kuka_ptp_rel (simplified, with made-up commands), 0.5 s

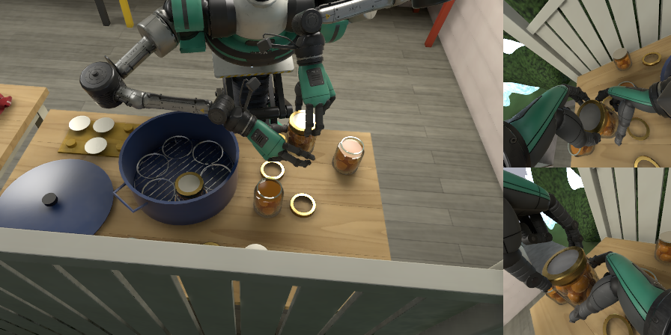R joints 86 54 -75 125 64 -30 82, 488 48 160, -21 82 -54, 97 25 0, 96, tips 15 -12 123, 24 105 125, 6 105 125, -9 40 66, -22 39 60. L joints 150 37 -105 124 86 -82 93, 481 55 240, -1 0 -100, -99 -13 1, 66, tips 15 -6 124, 24 -87 125, 6 -87 125, -10 -43 56, -22 -41 51. Torso joints 101. Base. Camera 1051 -174 854, -58 10 -81, 15 99 2

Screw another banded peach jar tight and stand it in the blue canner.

R: PTP_REL {A1 -0.09, A2 0.17, A3 0.08, A4 0.31, A5 -0.21, A6 -0.07, A7 0.23}
L: PTP_REL {A1 0.08, A2 0.09, A3 0.07, A4 0.08, A5 0.09, A6 -0.07, A7 -0.02}
L: GRIP(50.4)
